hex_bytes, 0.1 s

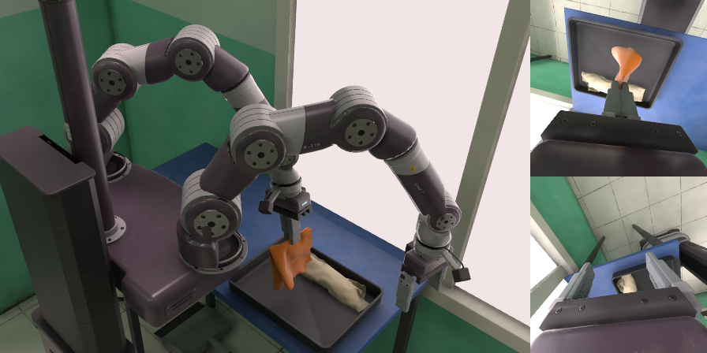R 338 871 815, 0 100 -1, -80 0 -60, 93. L 74 849 966, 13 99 -11, -72 17 67, 5. Base. Camera 1041, 1 58 82, 100 -1 0

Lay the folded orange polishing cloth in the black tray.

80080080080080080004081474683E800800800F41800800800
